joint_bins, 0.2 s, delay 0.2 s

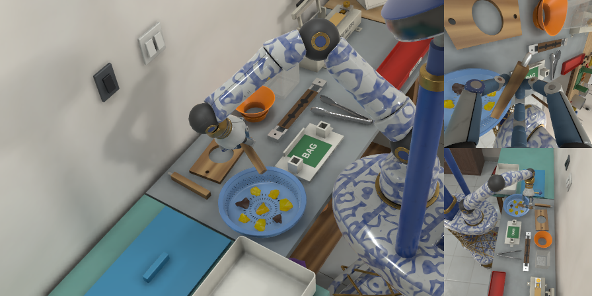R joints -13 43 48 94 126 -90 7, 445 217 159, 16 -55 -82, -38 -80 47, 12, tips 0 -24 147, 9 6 143, -4 7 145. Torso joints 490. Base. Camera -501 877 1330, 59 -36 -72, -62 -77 -12

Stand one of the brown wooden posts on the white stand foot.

124 121 112 150 120 121 166 0 128 128 128 128 128 128 127 127 128 128 128 128 128
